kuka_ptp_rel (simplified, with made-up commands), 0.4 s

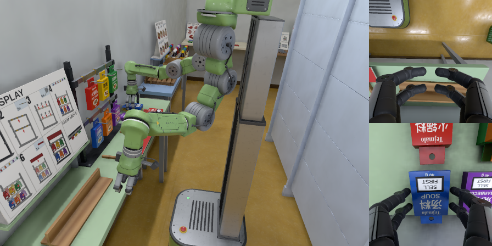R joints 15 18 35 36 34 -108 -72, 576 -332 41, 0 0 -100, -3 100 0, 79, tips 18 -48 146, 18 48 146, -18 48 146, -18 -48 147. L joints 55 -25 57 78 56 -131 -95, 322 482 112, 17 0 -99, 0 100 0, 15, tips 18 15 130, 18 -15 131, -18 -15 131, -18 16 131. Torso joints 741. Base. Camera 75 1075 698, 9 -88 -47, -99 -14 6

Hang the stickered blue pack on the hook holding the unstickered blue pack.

R: PTP_REL {A1 0.01, A2 0.29, A3 -0.21, A4 -0.19, A5 -0.06, A6 0.13, A7 -0.07}
R: GRIP(66.5)
R: SET_thumb({thumb_x 0.0, thumb_y 10.3, thumb_z 0.0})
R: SET_index({index_x 0.0, index_y -5.6, index_z 0.0})
R: SET_middle({middle_x 0.0, middle_y -5.2, middle_z 0.0})
R: SET_ring({ring_x 0.0, ring_y 10.5, ring_z 0.0})
L: GRIP(14.2)
